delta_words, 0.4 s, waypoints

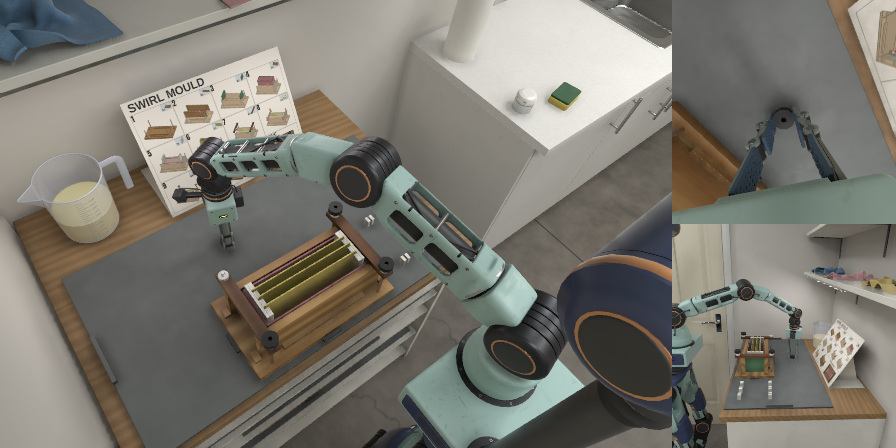R -189 1018 662, 1 100 0, -31 0 95, 30. Base. Camera 1052, 6 82 57, 100 -8 0

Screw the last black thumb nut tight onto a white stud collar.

R up 28 near 5 ccw 2 close 30
